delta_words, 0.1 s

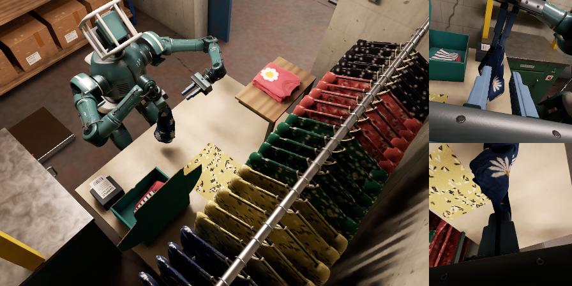R -197 1178 933, 28 95 10, -52 6 85, 3. L -104 1168 1018, -76 21 -61, -63 0 78, 26. Base. Camera 1501, 2 84 54, 100 -3 0

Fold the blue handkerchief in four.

R right 0 open 2 L left 7 down 4 near 4 tipnear 1 ccw 3 tipleft 1 close 3
